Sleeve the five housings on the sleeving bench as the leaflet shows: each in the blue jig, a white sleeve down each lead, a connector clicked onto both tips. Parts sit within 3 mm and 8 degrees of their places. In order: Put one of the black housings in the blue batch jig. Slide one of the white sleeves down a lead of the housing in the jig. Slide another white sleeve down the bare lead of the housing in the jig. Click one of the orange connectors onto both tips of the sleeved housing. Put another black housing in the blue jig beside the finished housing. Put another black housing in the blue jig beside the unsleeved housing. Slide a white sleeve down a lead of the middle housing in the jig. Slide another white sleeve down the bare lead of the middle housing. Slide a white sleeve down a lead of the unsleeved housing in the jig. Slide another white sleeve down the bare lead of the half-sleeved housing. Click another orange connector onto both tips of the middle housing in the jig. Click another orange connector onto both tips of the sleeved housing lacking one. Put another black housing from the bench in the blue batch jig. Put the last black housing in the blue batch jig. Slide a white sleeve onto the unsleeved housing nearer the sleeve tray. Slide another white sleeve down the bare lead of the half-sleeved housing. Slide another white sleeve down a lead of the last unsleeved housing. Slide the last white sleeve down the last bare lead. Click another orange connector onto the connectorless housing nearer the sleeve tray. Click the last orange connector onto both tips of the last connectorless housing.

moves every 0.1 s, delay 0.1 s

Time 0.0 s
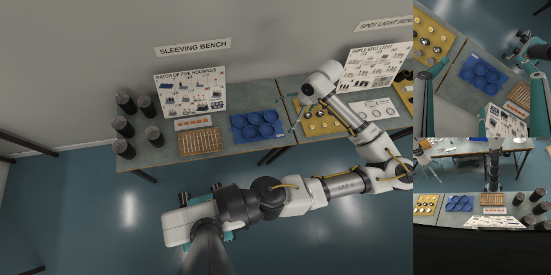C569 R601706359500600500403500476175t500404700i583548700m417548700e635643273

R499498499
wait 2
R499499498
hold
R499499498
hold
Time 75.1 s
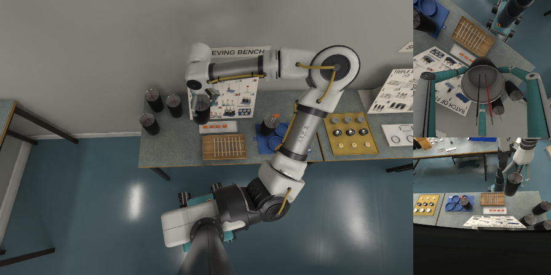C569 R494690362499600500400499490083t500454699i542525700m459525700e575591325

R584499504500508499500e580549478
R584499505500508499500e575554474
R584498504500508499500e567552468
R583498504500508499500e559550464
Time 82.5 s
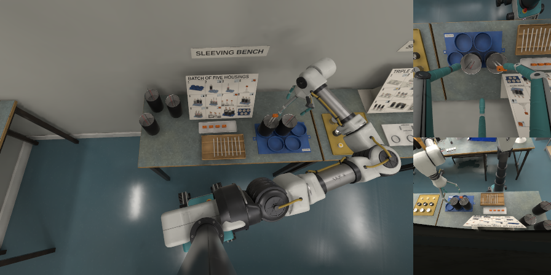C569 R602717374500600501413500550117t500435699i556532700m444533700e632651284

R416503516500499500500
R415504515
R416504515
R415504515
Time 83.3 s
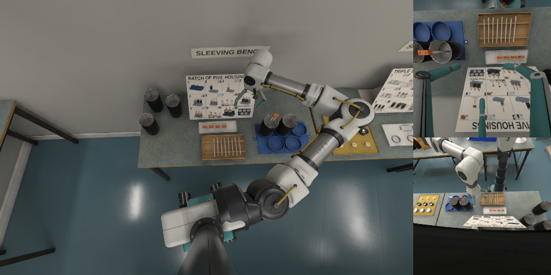C569 R547719385501600500413501549117t500435699i556532700m444533700e613637318

R416504516500499501500e443492546
R416503516e439494543
R415504515e435494539
R415504515
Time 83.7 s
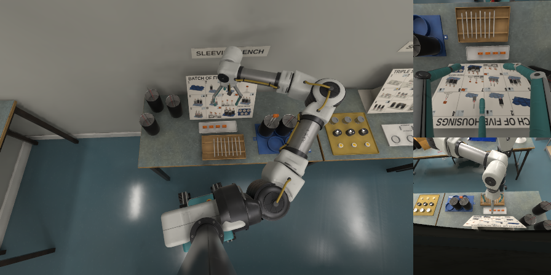C569 R519721391500600499413501549117t500435699i556532700m444533700e594634335

R415504515
R415503515
R416503515e423506522
R416503515e421506516
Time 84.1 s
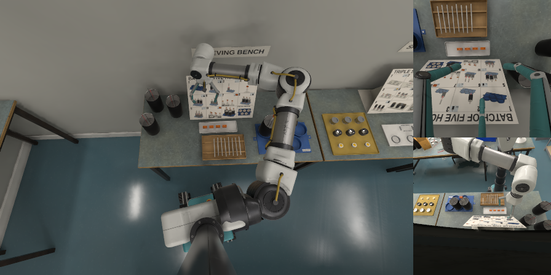C569 R491723397500600499413501549117t500435699i556532700m444533700e569634346

R416503516
R417505515
R421508514501499500500
R433516511
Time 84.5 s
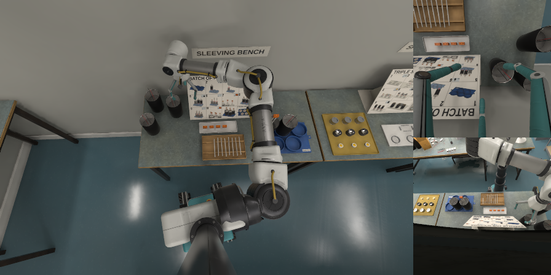C569 R463725403500600499413501548117t500435699i556532700m444533700e541637351

R448525508e435525491
R467534505
R482537503
R493533501
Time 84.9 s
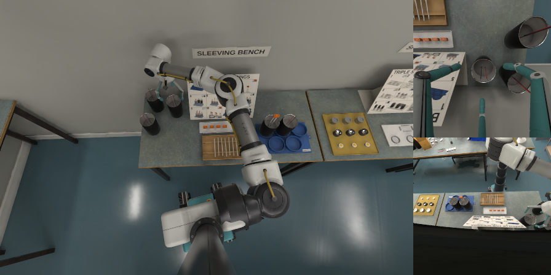C569 R447734406501600499412501548117t500435699i556532700m444533700e519645349

R498524499
R499513499
hold
hold
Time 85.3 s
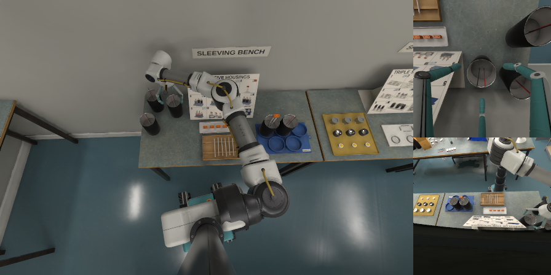C569 R446742406500600500412501548117t500435699i556532700m444533700e516651348

hold
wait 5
R500507498
R501516497t500503500i498499500m502499500
R501531497500501500500t500505500i496498500m504498500
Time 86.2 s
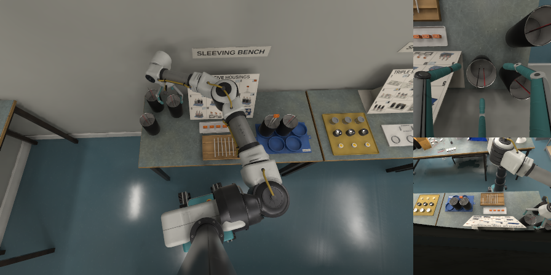C569 R446742407500600500412500548117t500435699i556532700m444533700e515652348

R501540498t500505500m504498500e492524495
R501538498t500503500i496498500m504497500e490522495
R500528498t500504500i495497500m505497500
R500514498t500512500i487492500m513492500
